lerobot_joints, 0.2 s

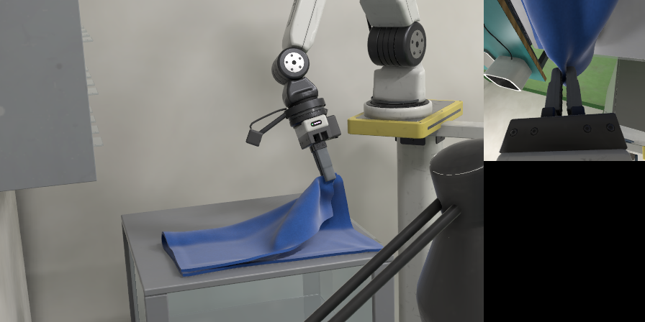R joints 9 23 126 43 36 1, 475 19 986, 10 38 -92, -69 -63 -34, 5. Camera 1634 594 1327, -82 -52 -23, -53 85 -6
{"j1.pos": 8.7, "j2.pos": 23.0, "j3.pos": 126.4, "j4.pos": 42.6, "j5.pos": 35.6, "j6.pos": 0.6, "grip.pos": 7}

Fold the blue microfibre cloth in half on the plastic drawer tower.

{"j1.pos": 12.1, "j2.pos": 24.0, "j3.pos": 127.0, "j4.pos": 53.5, "j5.pos": 39.0, "j6.pos": -8.9, "grip.pos": 6}
